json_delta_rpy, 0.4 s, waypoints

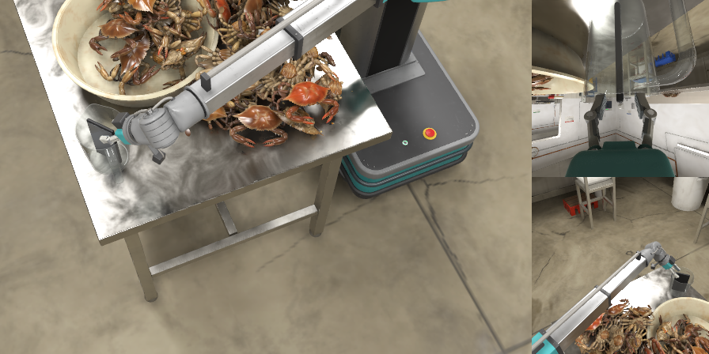R 232 -1011 153, -58 -47 -66, 63 -78 0, 40. Camera 1167 -1075 1662, -41 21 -89, 40 92 3

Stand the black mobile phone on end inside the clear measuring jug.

{"arm": {"position": {"x": 54.1, "y": 42.7, "z": 35.8}, "rotation": {"roll": -8.1, "pitch": 9.9, "yaw": -0.7}, "grip": 1.00}}
